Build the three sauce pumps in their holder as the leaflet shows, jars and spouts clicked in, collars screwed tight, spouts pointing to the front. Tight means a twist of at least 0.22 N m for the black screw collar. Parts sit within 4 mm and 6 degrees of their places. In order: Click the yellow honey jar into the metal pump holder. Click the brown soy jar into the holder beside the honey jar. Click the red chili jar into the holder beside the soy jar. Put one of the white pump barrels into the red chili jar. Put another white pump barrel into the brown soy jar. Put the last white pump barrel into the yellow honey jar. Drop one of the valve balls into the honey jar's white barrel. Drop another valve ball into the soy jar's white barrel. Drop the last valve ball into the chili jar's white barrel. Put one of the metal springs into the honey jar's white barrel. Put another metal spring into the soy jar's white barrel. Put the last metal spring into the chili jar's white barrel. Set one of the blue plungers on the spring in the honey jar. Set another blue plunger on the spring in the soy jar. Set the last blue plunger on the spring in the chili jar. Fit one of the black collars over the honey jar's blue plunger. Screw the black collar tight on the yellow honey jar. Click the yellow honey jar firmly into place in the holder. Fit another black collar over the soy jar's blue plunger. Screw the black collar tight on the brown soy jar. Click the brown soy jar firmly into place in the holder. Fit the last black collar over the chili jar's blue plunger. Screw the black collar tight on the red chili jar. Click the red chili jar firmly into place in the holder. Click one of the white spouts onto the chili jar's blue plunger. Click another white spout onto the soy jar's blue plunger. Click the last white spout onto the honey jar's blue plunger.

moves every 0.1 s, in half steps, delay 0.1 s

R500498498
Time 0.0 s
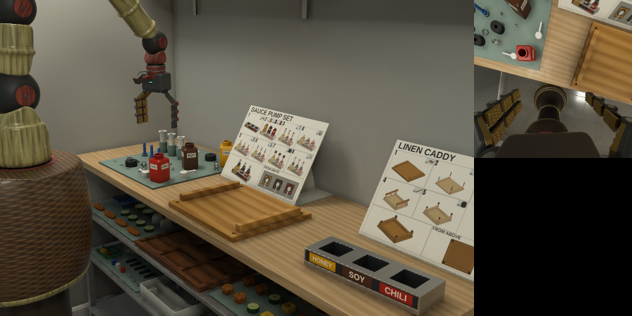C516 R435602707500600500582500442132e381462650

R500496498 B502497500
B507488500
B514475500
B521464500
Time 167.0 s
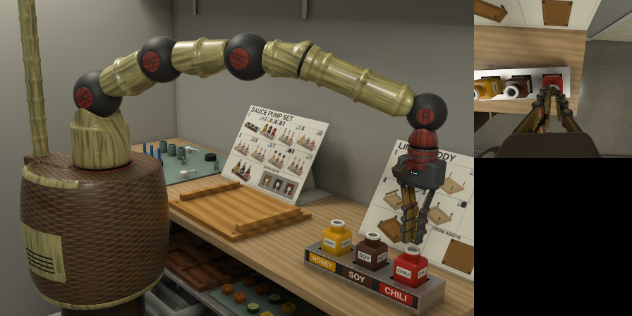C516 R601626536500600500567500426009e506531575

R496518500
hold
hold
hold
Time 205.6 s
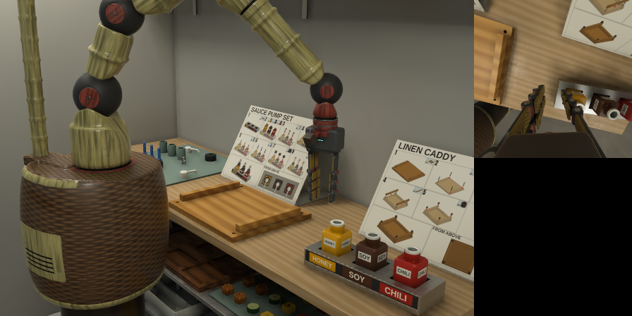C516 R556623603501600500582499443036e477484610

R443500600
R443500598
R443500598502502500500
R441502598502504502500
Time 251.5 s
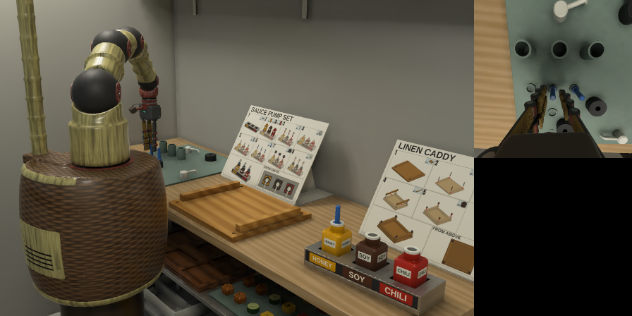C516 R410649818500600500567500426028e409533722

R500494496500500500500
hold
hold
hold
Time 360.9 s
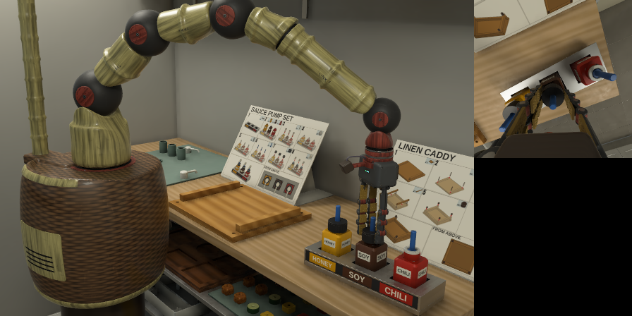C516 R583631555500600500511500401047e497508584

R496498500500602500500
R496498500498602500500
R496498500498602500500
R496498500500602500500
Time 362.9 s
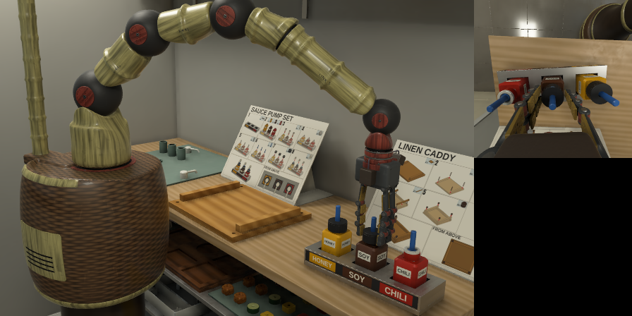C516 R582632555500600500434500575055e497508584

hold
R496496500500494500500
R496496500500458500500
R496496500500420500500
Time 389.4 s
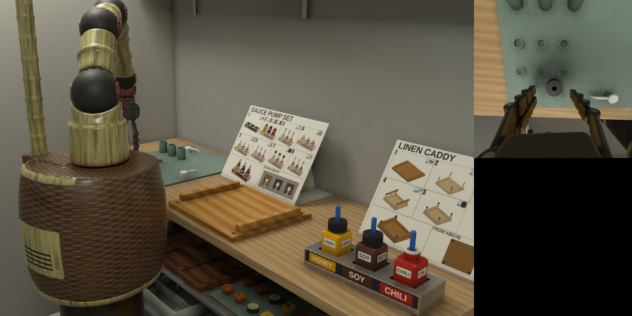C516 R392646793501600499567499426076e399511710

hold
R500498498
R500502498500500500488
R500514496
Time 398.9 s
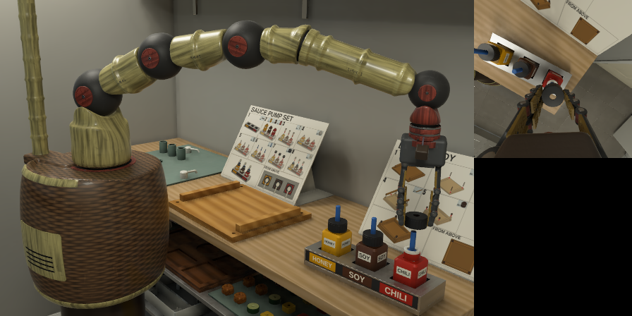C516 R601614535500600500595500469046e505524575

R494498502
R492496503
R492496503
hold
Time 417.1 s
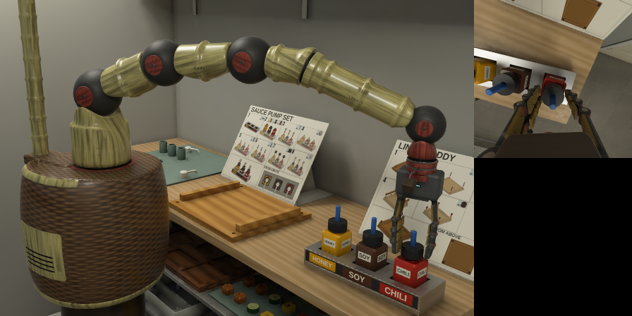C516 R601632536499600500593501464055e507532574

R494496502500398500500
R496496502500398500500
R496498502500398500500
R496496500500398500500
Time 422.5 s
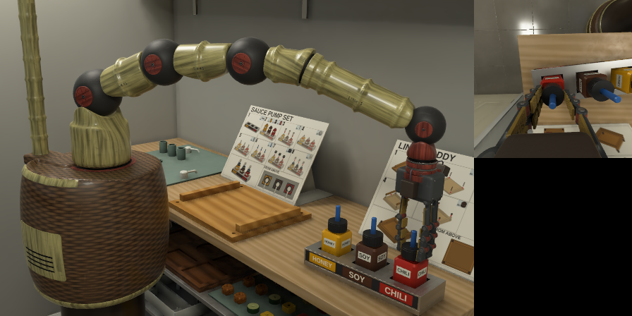C516 R600632536500600500438500579047e507533574

hold
hold
hold
Re502526502
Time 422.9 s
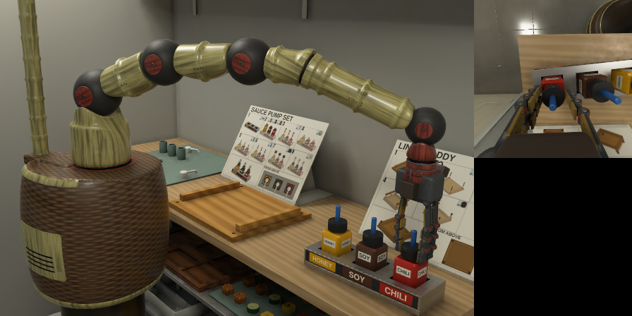C516 R600633535500600500438499578055e507533574

R496494502500478500500
R496494502500438500500
R496496502500410500500
R496498500500400498500
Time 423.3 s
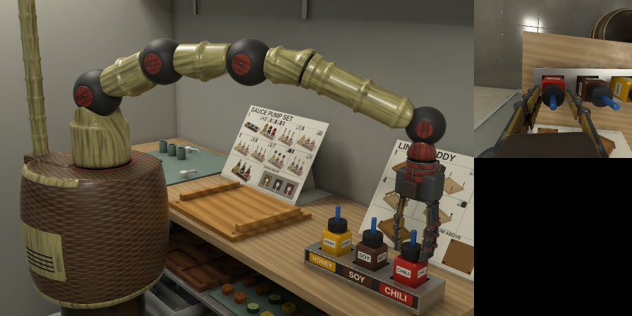C516 R600632536500600500418500557055e507533574

R496496500500398498500
R494494500500396500500
R496494500500398500500
R496496500500398500500
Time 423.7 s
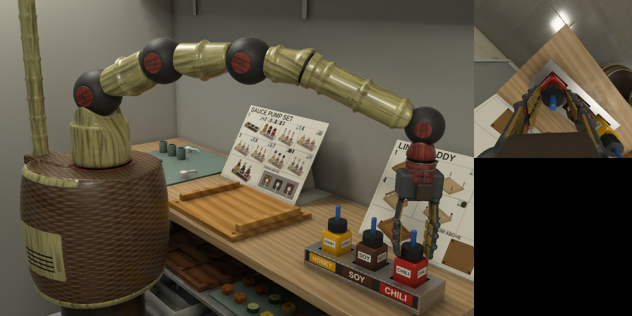C516 R600632536500600500401500485055e506533574

R496496500500398500500
R496496500500398500500
R496496500500398500500
R494496500500398500500
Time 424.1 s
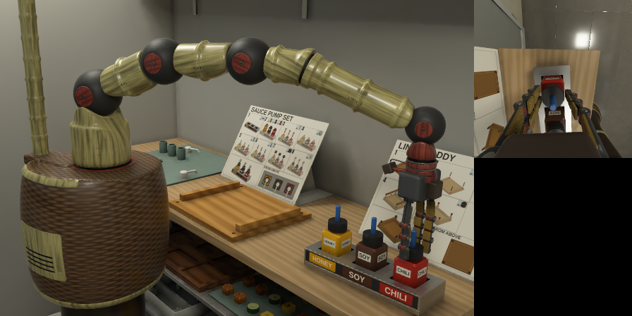C516 R600632536500600500438500422055e507533574

R496496502502398500500
R496496502502398500500
R496496500500398500500
R496496500500398498500
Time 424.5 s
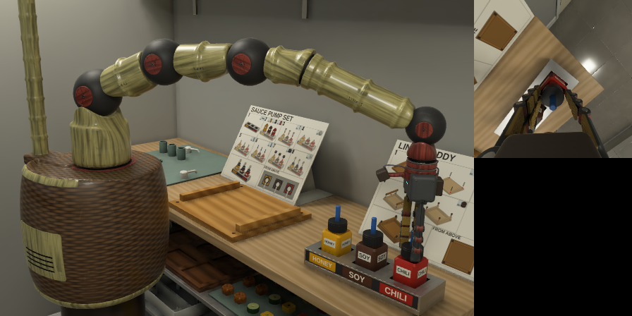C516 R600632536500600500508500400055e507533574

R496496500500398498500
R494496500500398500500
R496496500500398500500
R496496502500398500500
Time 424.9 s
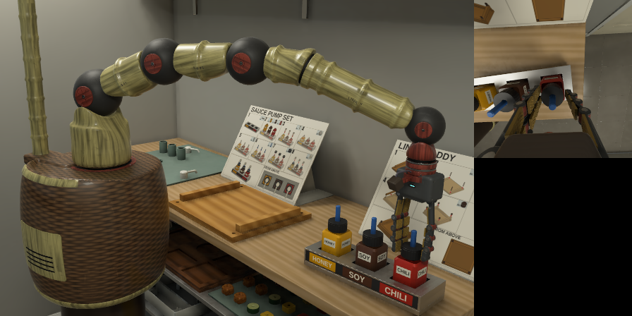C516 R600632536500600500574500433055e507533574

R496496502500398500500
R496494502500398500500
R496496500500398500500
R496496500502398498500
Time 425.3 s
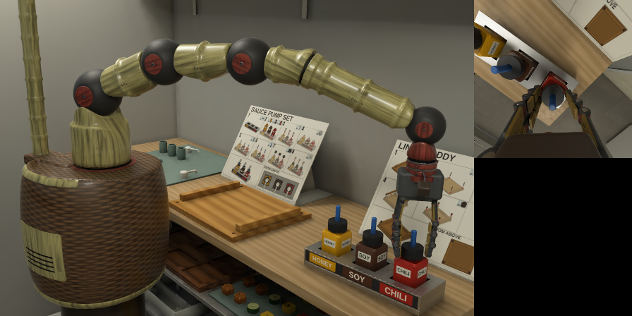C516 R600632536499600500600501501055e507533574

R494496500502398498500
R494494500500398500500
R496496502500420500500
R496496502500460500500
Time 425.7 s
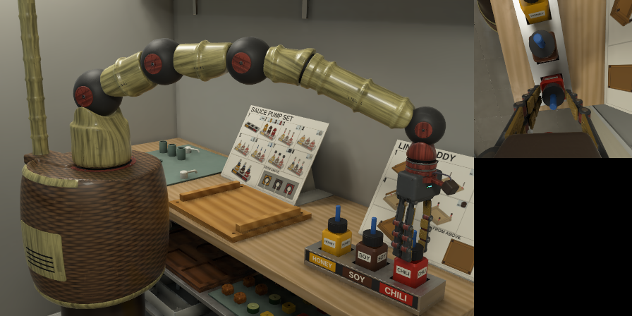C516 R600632536500600500573500568055e507533574

hold
hold
hold
R496496500500500500485
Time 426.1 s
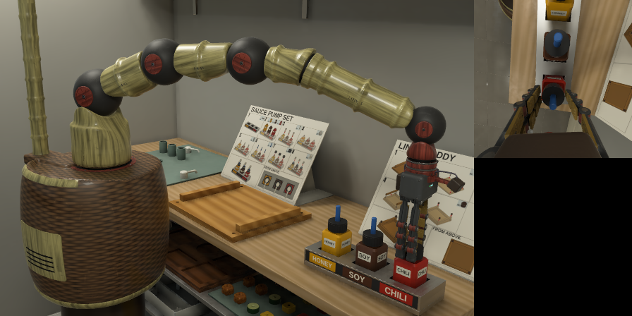C516 R600632536500600500566500575055e507533574

Re502528496
hold
hold
hold
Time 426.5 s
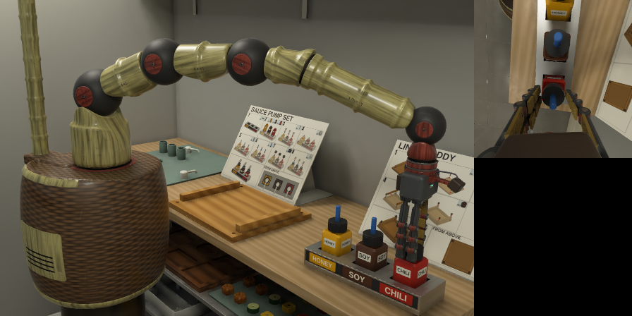C516 R600632536500600500566500575052e507533574

hold
hold
hold
R494498502500500498491
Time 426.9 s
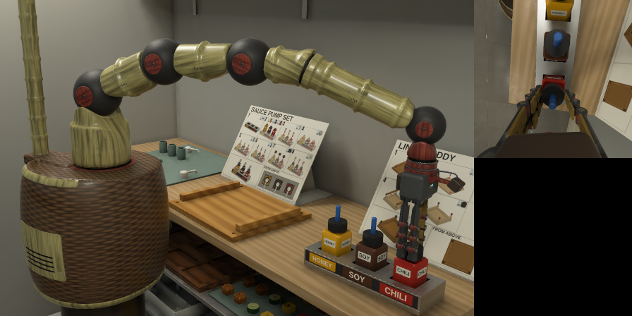C516 R600632536500600500566500575046e507533574

hold
R496498500500524500500
R496498500502564500500
R496498500500594500500
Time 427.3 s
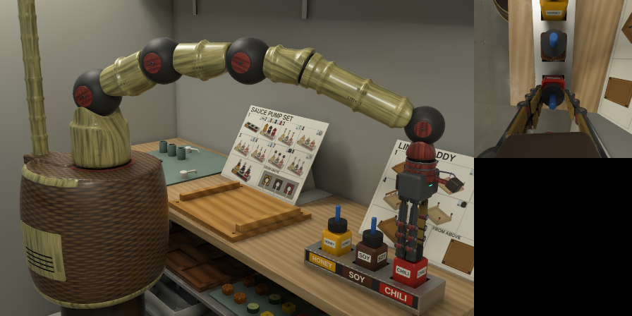C516 R600632536500600500580500560046e507533574

R496498500500604500500
R496498502500606500500
R496498500500606500500
R496498500498606500500
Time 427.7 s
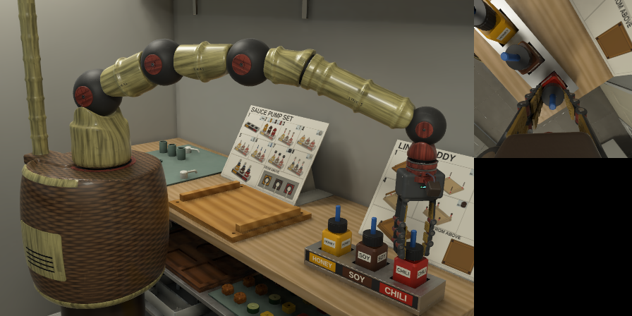C516 R600632536499600500599501487046e507534574

R496498500498606500500
R496498500498606498500
R496498500498604498500
R496498500500604500500
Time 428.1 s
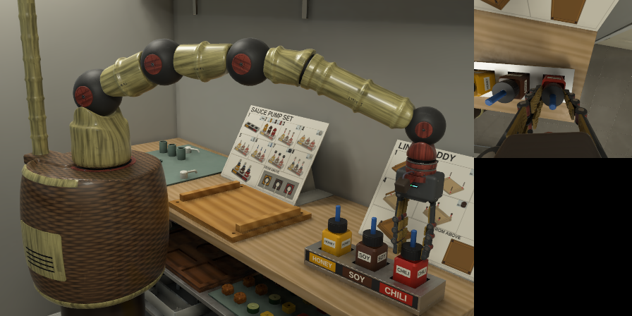C516 R600632536500600500562500421046e507533574

R496498498500606500500
R496498498498606500500
R496498500498606500500
R496498500498606500500
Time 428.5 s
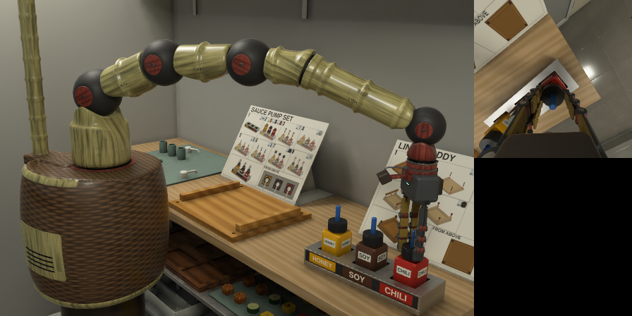C516 R600632536500600501489501401046e507534574

R496498500498606500500
R494498500498604500500
R494498500498604500500
R494498498498606500500
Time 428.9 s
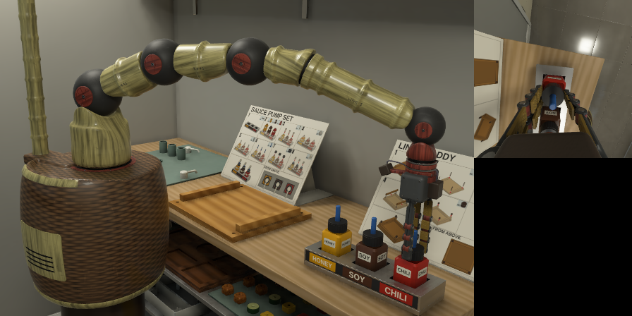C516 R600633536500600500423500436046e507533574

R494498498500606500500
R494498500500606502500
R494498500498606502500
R494498500498594502500
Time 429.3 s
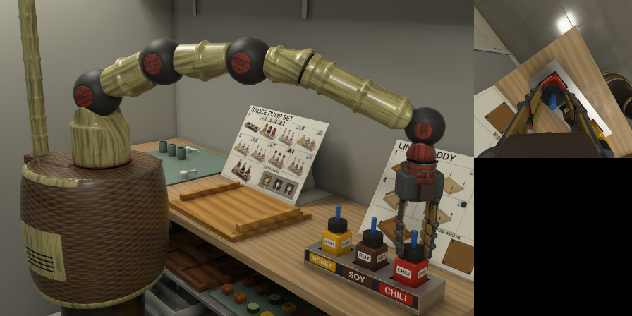C516 R601633536500600500400500509046e507533574

R494498500500576500500
R494498500500562502500
R494498500500558502500
R494498500500558502500
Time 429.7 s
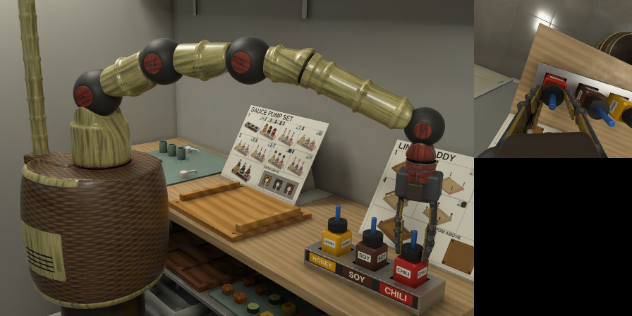C516 R601633536500600500416500555046e507533574

R494498500500560502500
R494498500500550500500
hold
R496496500500510500500
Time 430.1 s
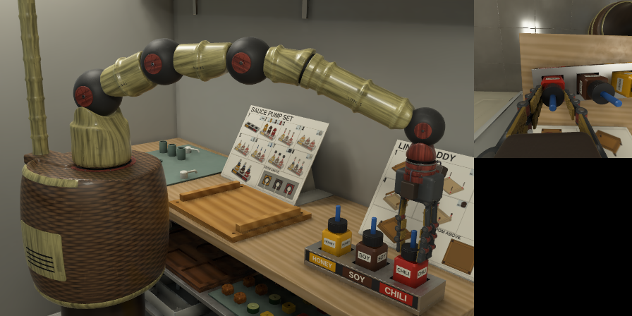C516 R600633536500600500436500577046e506533574

hold
hold
R496496500500504500530
hold
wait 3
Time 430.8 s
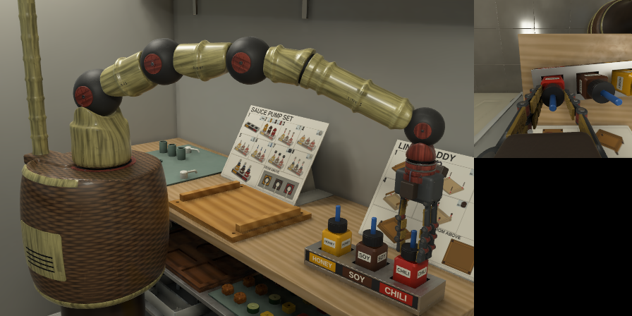C516 R600633536500600500437500578052e507533574

hold
R496496502500502500500
hold
R496496500500480500500
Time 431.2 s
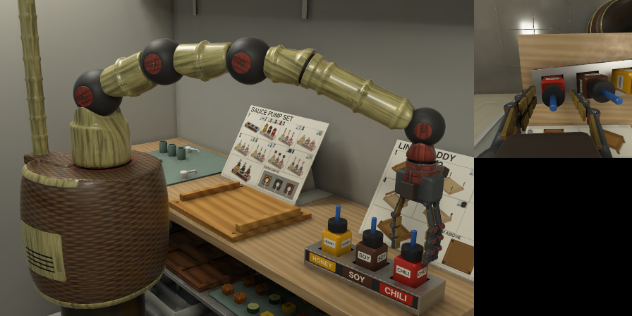C516 R600633536500600500438500578076e507533574

R496494500500446500500
R496496500500420500500
R496496500500412500500
R496496500500410500500
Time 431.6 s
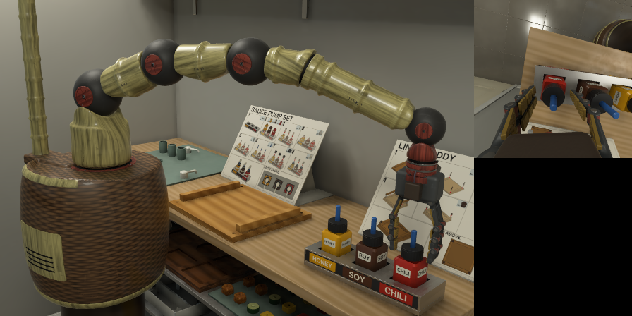C516 R601633536500600500411500546076e507533574

R496494500500410500500
R494496502500412500500
R494496502500412500500
R496496500500412500500
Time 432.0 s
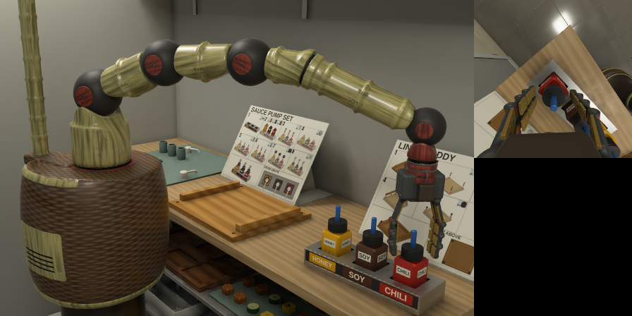C516 R600633536500600500402500482076e507533574

R496496500502412500500
R496504500502430500500
R494518500500466498500
R494530500
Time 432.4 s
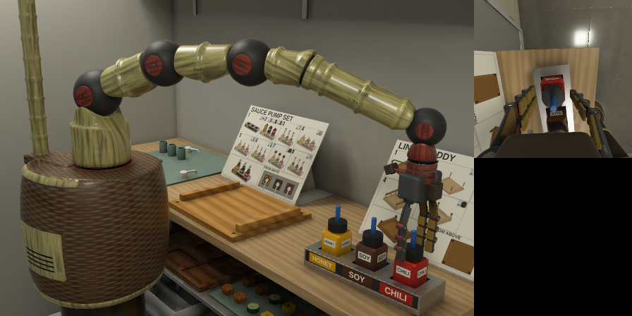C516 R601634536500600500426500433076e507534574

R496534500500500500500
R496532502
R496530502
R496520500
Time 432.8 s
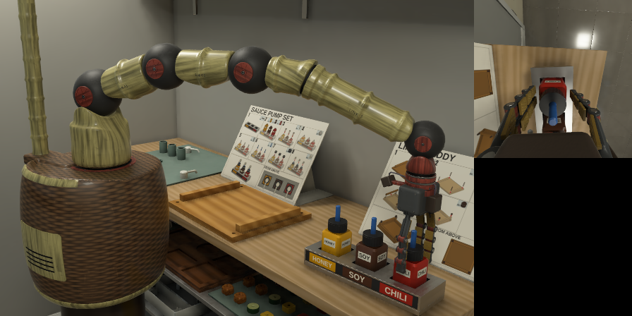C516 R601642536500600500426500432076e508539574

hold
Re500528500
hold
hold
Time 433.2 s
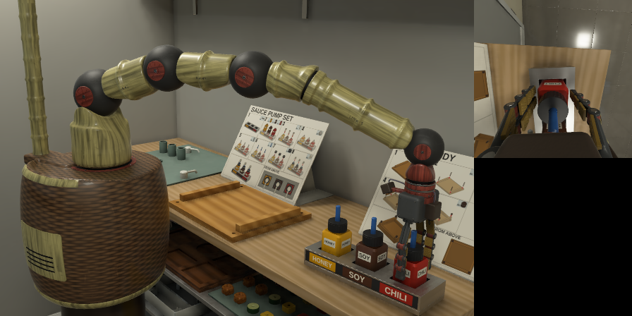C516 R601644535500600500426500432076e508541574

hold
R496498502500500500472
hold
hold
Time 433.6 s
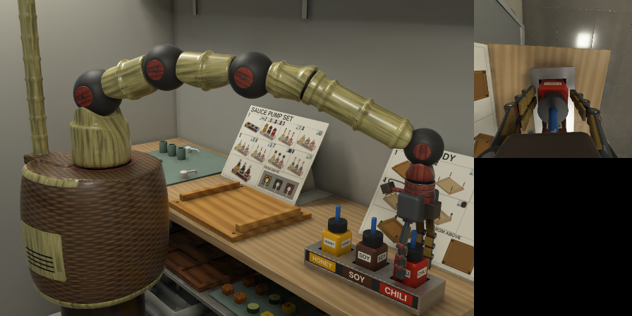C516 R601644536500600500426500432076e508541574

hold
hold
hold
hold
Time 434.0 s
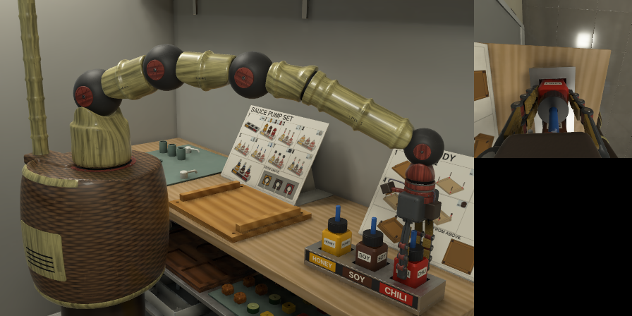C516 R601644536500600500426500432059e508541574

hold
hold
hold
R494494500
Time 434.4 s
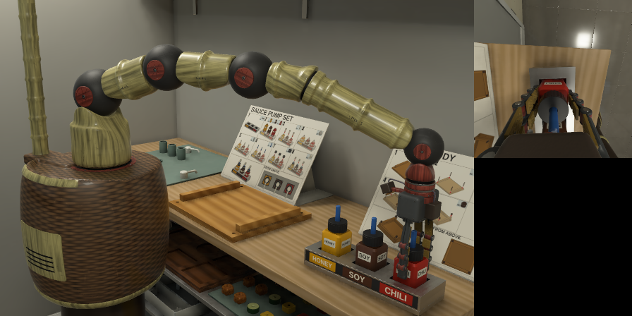C516 R601644536500600500426500432058e508541574

R494490500500496500500
R494492500
R494502500
R494514502
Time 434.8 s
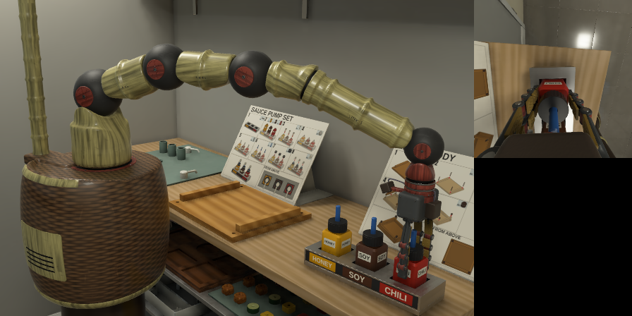C516 R600644536500600500427500431058e508541574

R494520502
R494524502
R494524502500498500500
R494516502
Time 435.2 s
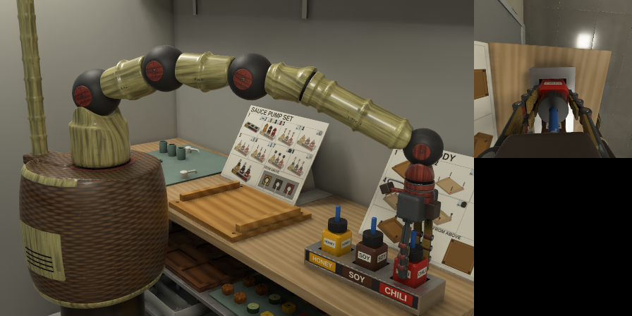C516 R601644536500600500427500431057e508543574

R494498500
R494490500
R494488500
hold
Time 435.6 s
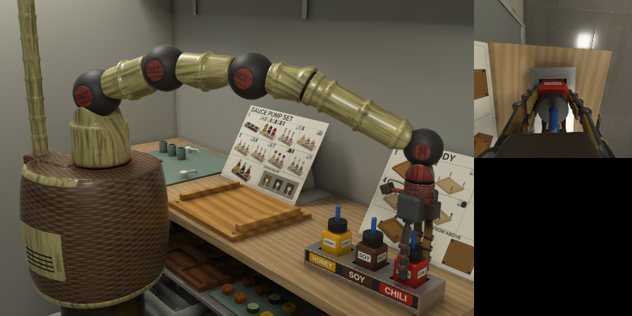C516 R601644536500600500427500431057e508541574

hold
R494492500500498500519
R494496500
hold
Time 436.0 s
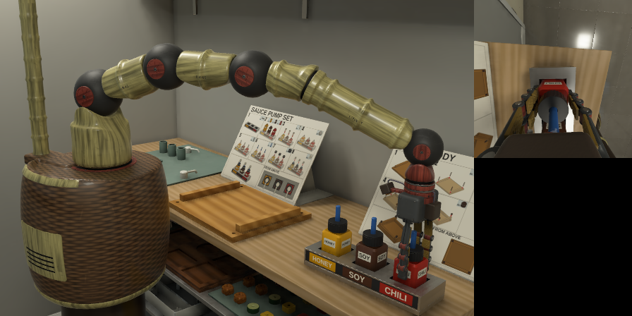C516 R601644536500600500427500431058e508540574

R494492502
R496472502
R496442504
R491410507
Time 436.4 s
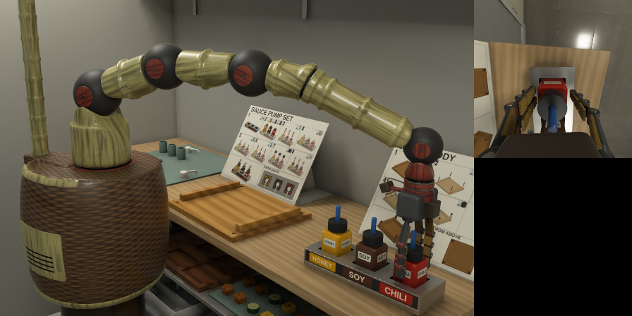C516 R600641536500600500428500431077e507536574

R481400519
R461422541500502500500
R441456564
R428478579
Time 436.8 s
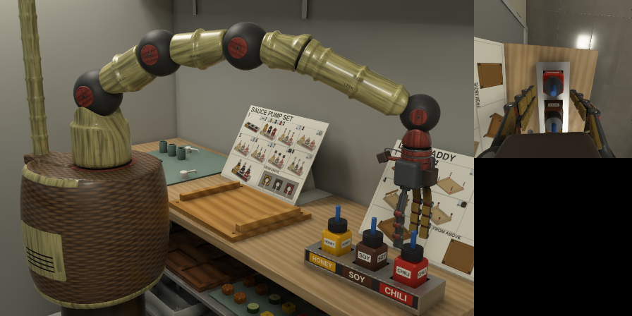C516 R595624542501600500427500431077e501516579

R426480583
R424480585502502502500
R424482585
R424482585502502502500
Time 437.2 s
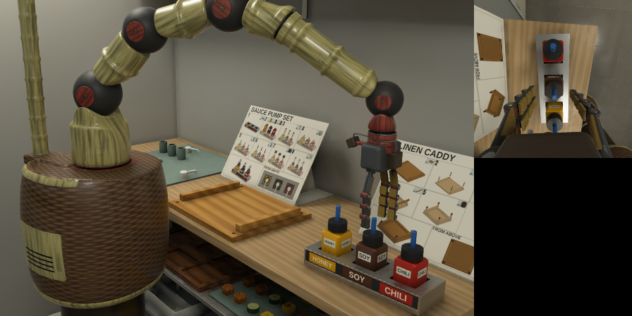C516 R580621560501600500427500432077e491498589

R424482585
R424482585
R426482587502502502500
R424486587
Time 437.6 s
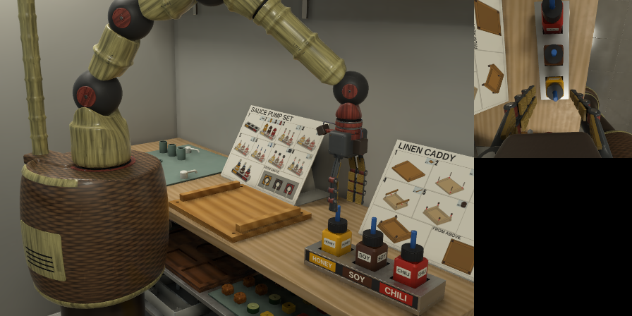C516 R564618578500600500426500432077e480485599

R424490585
R424496585502502500500
R426498585
R426502585500502502500
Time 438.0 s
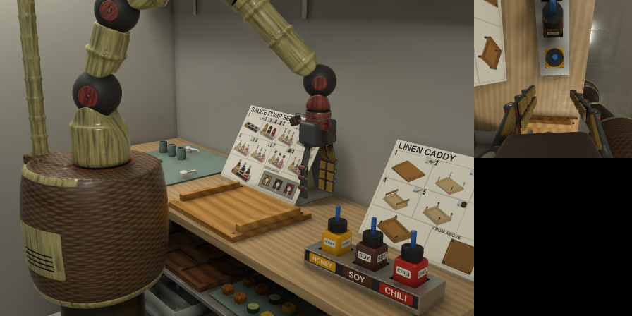C516 R549617596501600500425501433077e470477608

R424506585
R424508587502502502500
R426508585
R426506585
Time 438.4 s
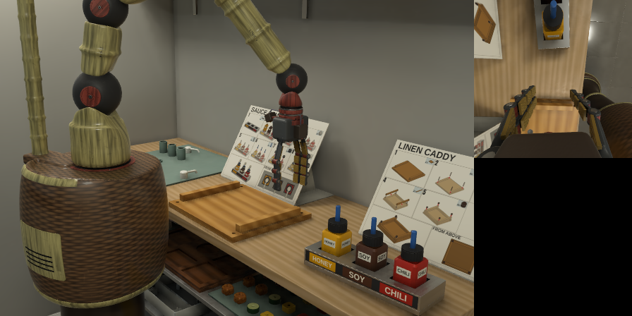C516 R533619614500600499425500434077e461472616

R424508585502502500500
R424508585
R424508585
R426506585502502502500
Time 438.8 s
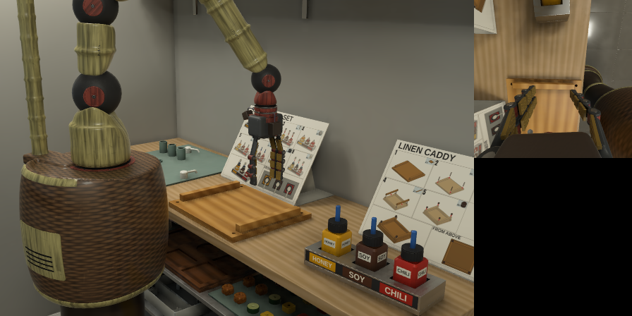C516 R518621633501600499424500435077e453469624

R426508585
R426510585
R426508585
R426506585502502500500
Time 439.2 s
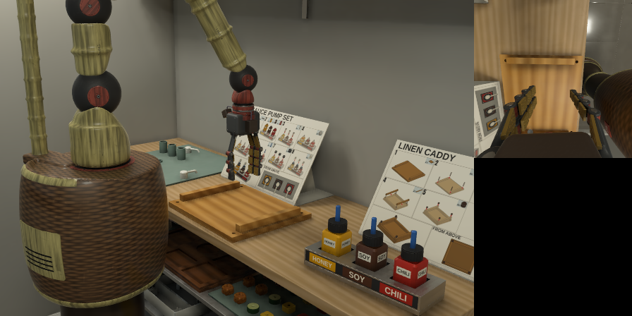C516 R502624651500600499423500436077e446468631

R426508585
R424510587
R426508587
R428508587504502502500
